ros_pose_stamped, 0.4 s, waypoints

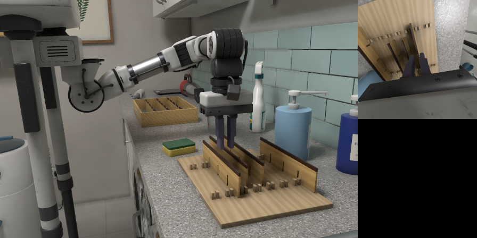R 556 -370 1025, 0 0 -100, -100 2 0, 14. Base. Camera 290 -968 1248, 24 94 -24, 97 -26 -3
pose: {position: {x: 0.5565, y: -0.3699, z: 1.0253}, orientation: {x: -0.701, y: 0.713, z: 0.001, w: 0.001}}
gripper: {position: 0.0141}
base: {forward: 0.0000, left: 0.0000, turn_left: 0.000}

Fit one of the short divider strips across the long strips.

pose: {position: {x: 0.5565, y: -0.3710, z: 0.9711}, orientation: {x: -0.698, y: 0.716, z: 0.001, w: 0.001}}
base: {forward: -0.0002, left: -0.0001, turn_left: 0.000}
